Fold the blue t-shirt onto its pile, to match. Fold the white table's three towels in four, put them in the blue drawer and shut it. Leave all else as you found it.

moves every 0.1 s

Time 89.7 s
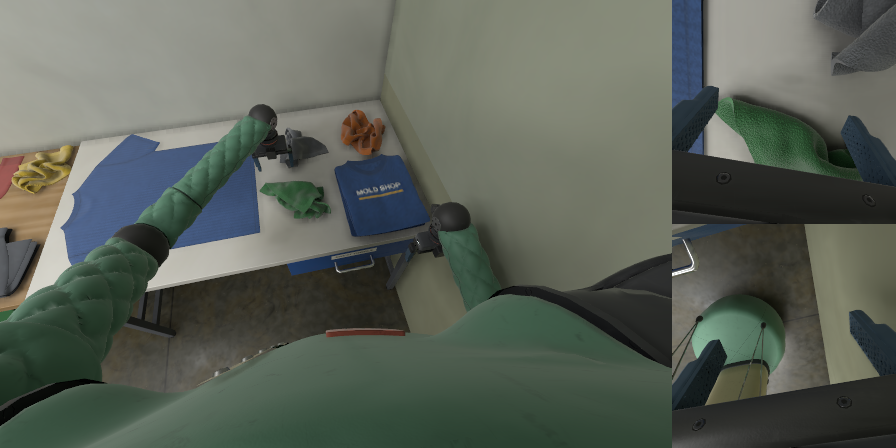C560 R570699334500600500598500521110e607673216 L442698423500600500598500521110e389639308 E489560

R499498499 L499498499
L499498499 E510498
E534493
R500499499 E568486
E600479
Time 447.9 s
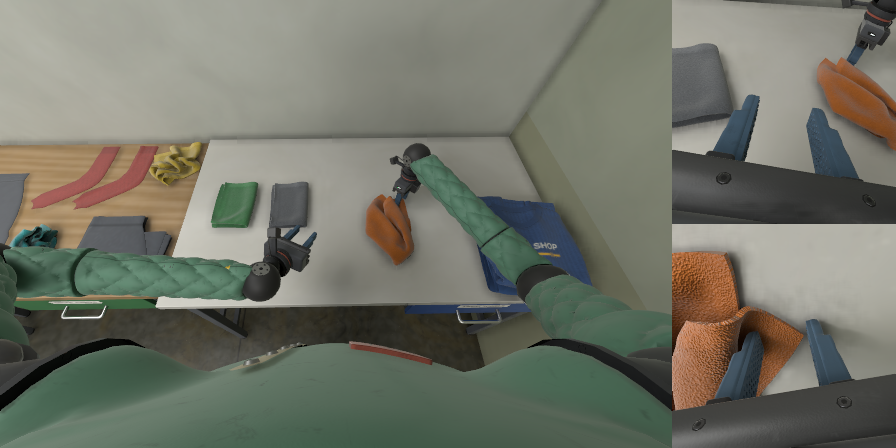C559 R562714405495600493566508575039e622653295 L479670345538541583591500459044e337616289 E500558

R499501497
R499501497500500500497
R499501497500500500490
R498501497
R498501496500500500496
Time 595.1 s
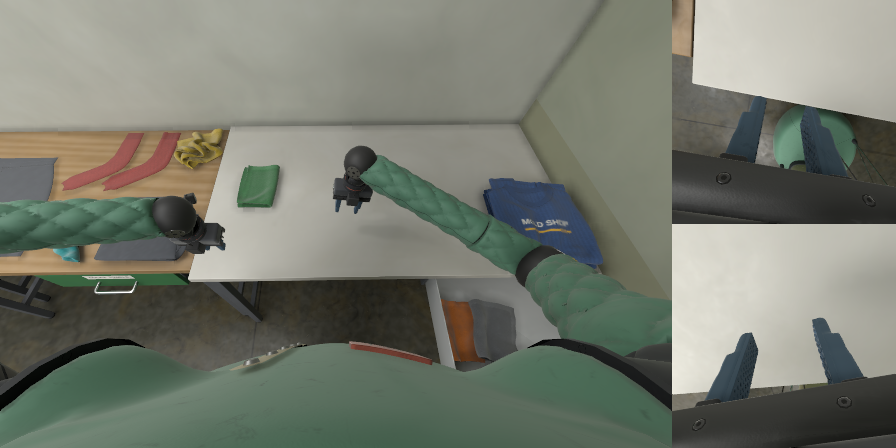C559 R506684374486599500599514501050e619648307 L415675334500599517600500501032e313567273 E500558

R462498527
R461499526500500502500
R460500526
R460501526
R461502526501500501500
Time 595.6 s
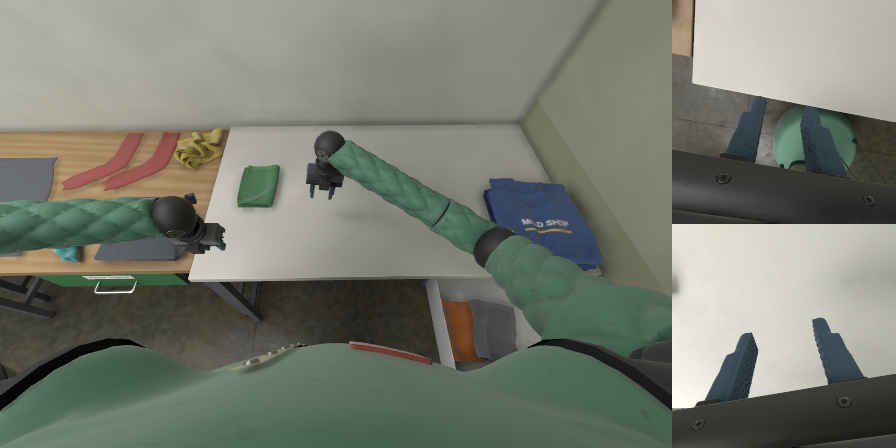C559 R485685388484599499599516501050e598648319 L415675333500599517600500501032e313567272 E500558

R461504526
R460506525e454492521
R461507525e454491520
R461508525501500501500e452490519
R462509523
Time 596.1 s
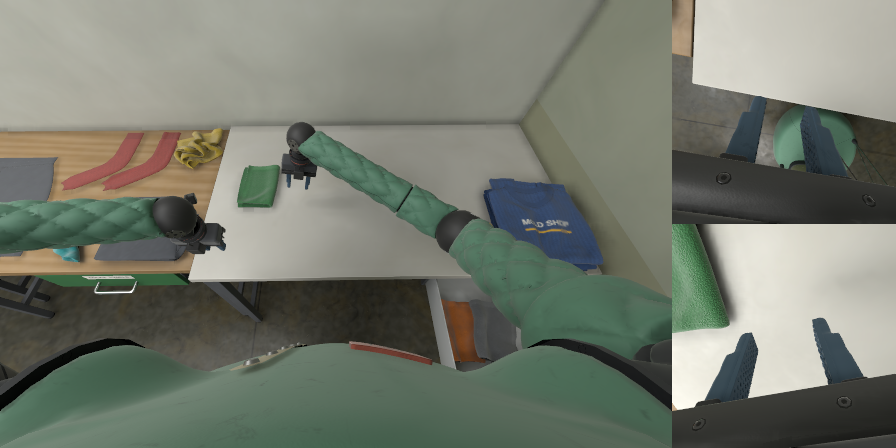C559 R464689402483599500599517501050e576645328 L415675333500599517600500501032e314567272 E500558

R461509524501500502500
R461510523500500502503
R461511524
R462511523
R469509519
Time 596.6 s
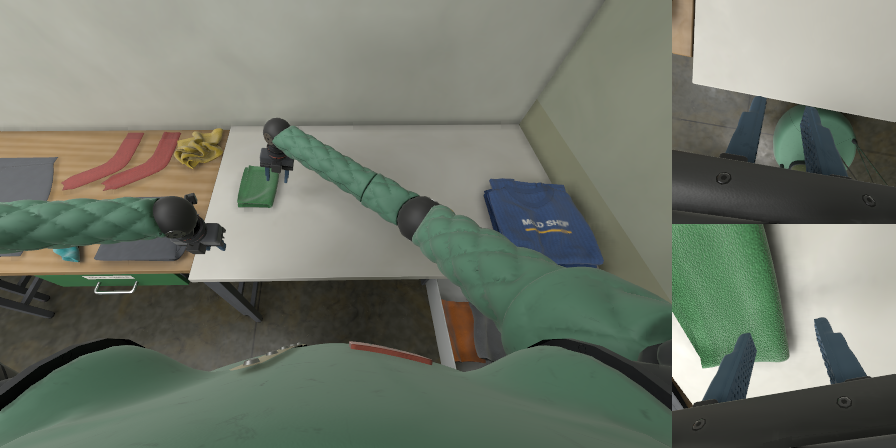C559 R443696415481598499598519501053e552639334 L415675333500599517600500501032e314567272 E500558

R478505513
R490502506
hold
hold
hold
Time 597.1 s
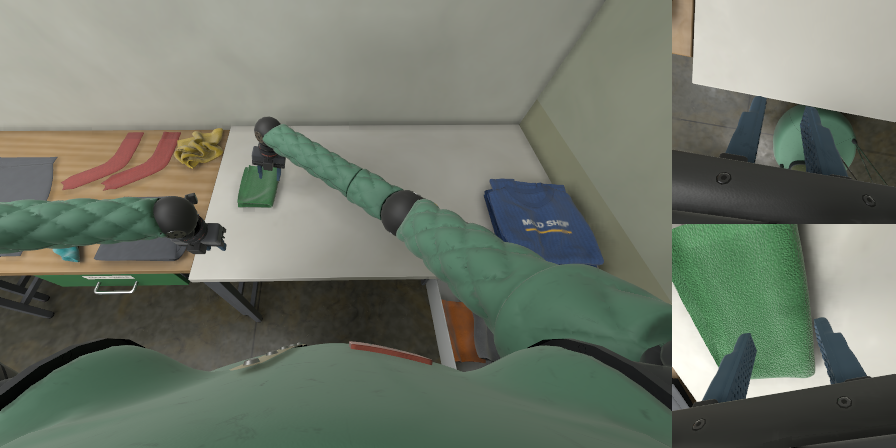C559 R437698418481598500598519501053e544636335 L416675333500599517600500501032e314567273 E500558

hold
hold
R500503500
R501508500
R501514500
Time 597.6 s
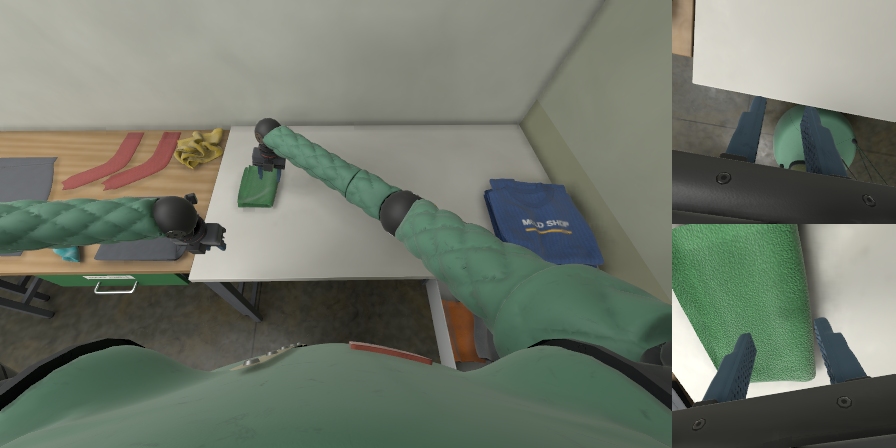C559 R437700419481598500598519501053e543636335 L416675333500599517600500501032e314567272 E500558

R501517500501501500500
R501520499e485496500
R501520499
R502516500
R501511500
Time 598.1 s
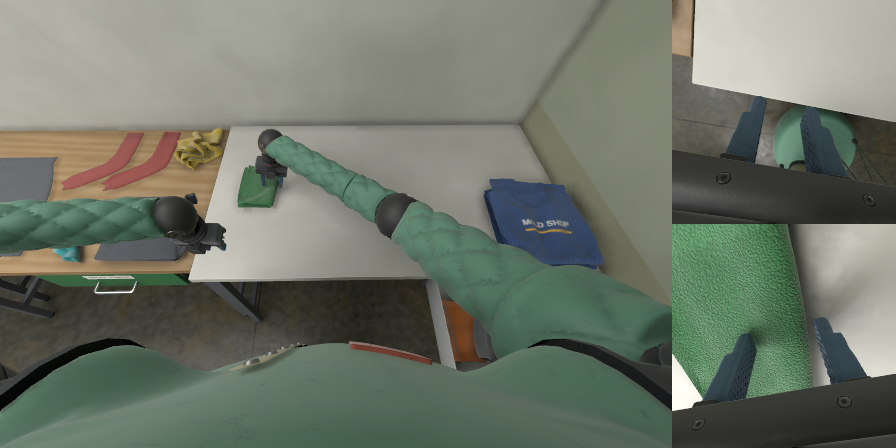C559 R437710419481598500598519500053e540637333 L416675333500599517600500501032e314567273 E500558

R501505499
hold
hold
hold
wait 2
R502498499
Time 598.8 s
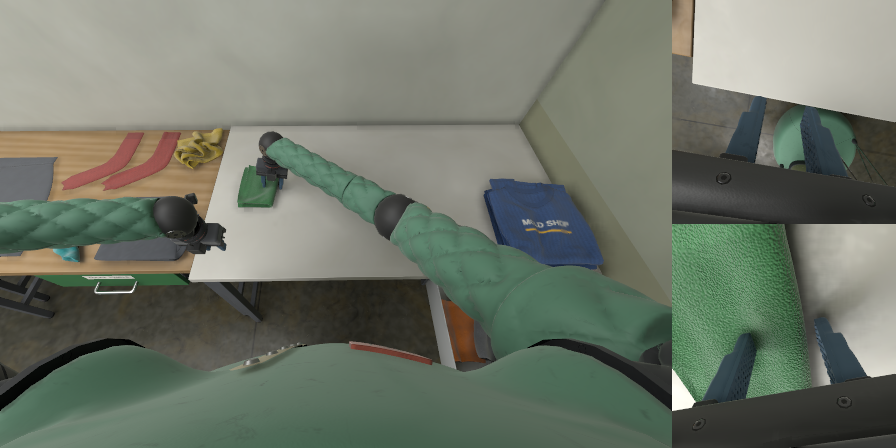C559 R437712419481598501598519500053e540637333 L416675333500599517600500501032e314567273 E500558

hold
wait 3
R501499498
R501500498499500499500
R501501498
R501500499
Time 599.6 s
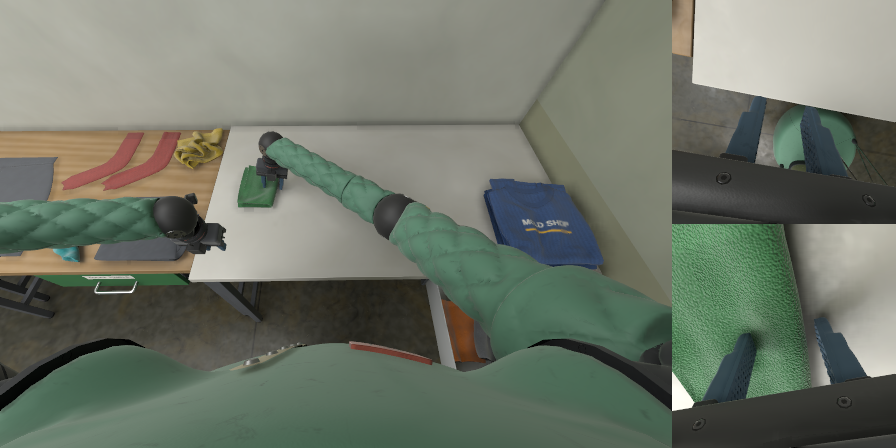C559 R437713419482598500598518500053e539637333 L416675333500599517600500501032e314567273 E500558

R501500499
R501500499
hold
R501500498500500500495
R500500499500500501500
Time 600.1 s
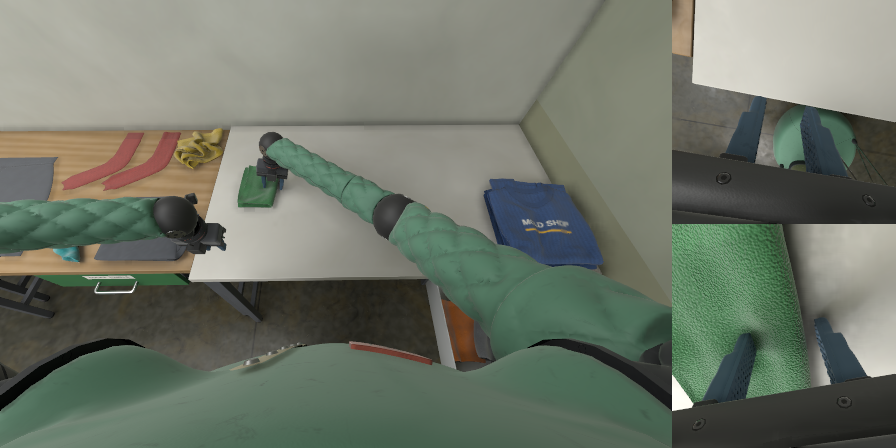C559 R437713419481598500598519500049e539637333 L416675333500599517600500501032e314567273 E500558

R499500499500500501489
R499500499501500501500
R498500498501500502492
R498500498500500503500
R498501498500500503497
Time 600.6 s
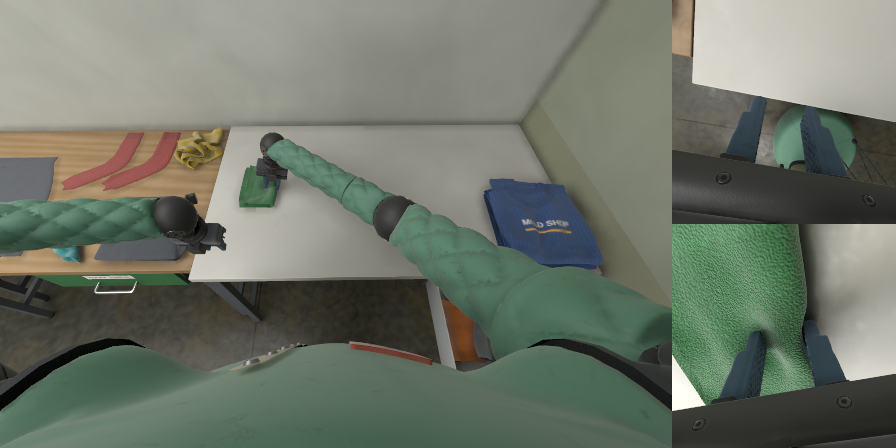C559 R436713419477597500597523500032e539638333 L416675333500599517600500501032e314567273 E500558

R498501499500500503500
R498500499500500503493
R498500499500500504500
R498500498500500505495
R498500498500500505500
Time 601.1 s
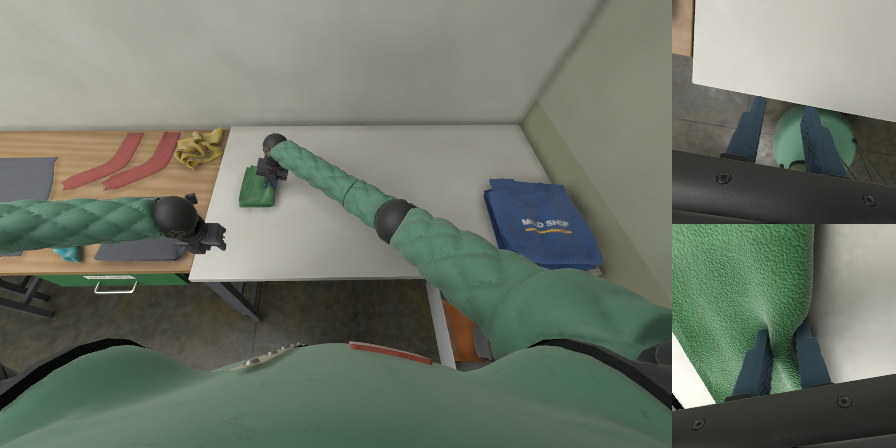C559 R434713419470595500595530500021e540639331 L416675333500599517600500501032e314567273 E500558

R498501499500500506494
R498500499500500507500
R498500498500500508492
R497500498500500509500
R497500499500500508494
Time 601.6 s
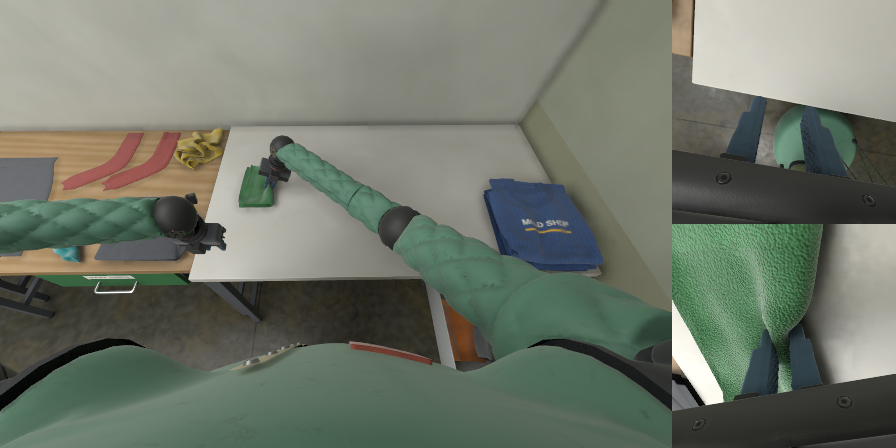C559 R432712420457590500590543500010e543643329 L416675333500599517600500501032e314567273 E500558

R498500499500500505494
R499500499500500502495
R500500498500500501495
R500500498500500500495
hold
hold
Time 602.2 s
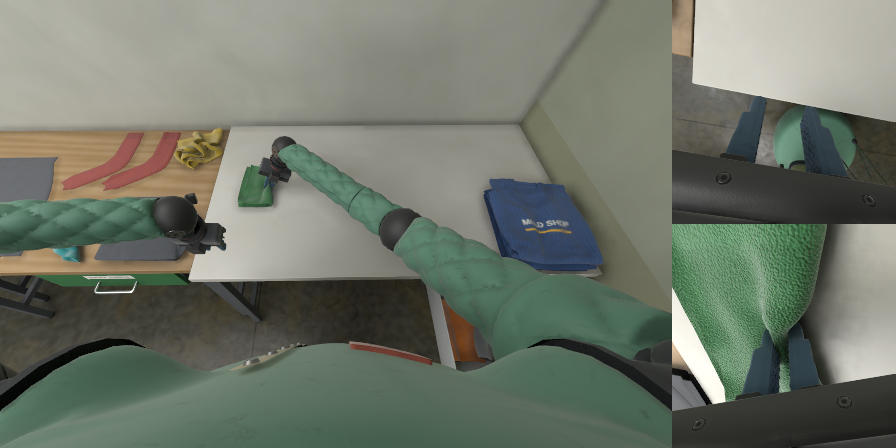C559 R432712419455589499589545501009e543644328 L416675333500599517600500501032e314567273 E500558

R500499499
R499493499500500497500
R497484498501500493500
R496471497501500488500
R497462496500500486500
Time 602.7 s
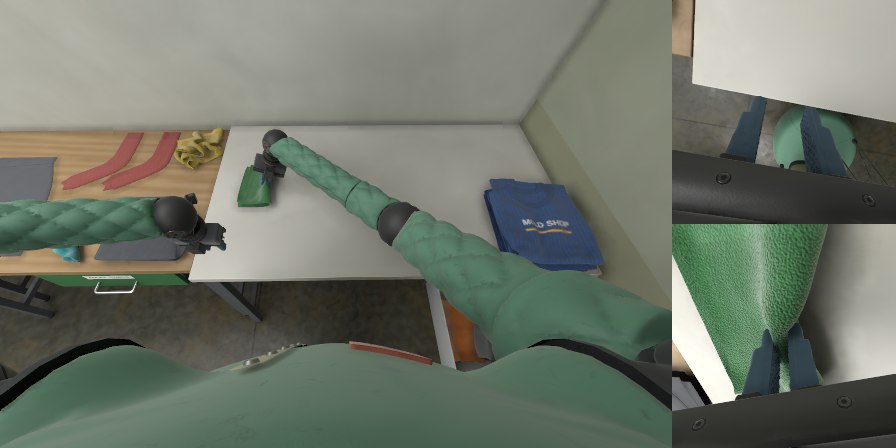C559 R431705419466594500594534501009e542641330 L416675333500599517600500501032e314567272 E500558

R500456495500500485500
R503456493500500486500
R505456491500500487500e490476517
R507459488500500488500
R509462484499500488500
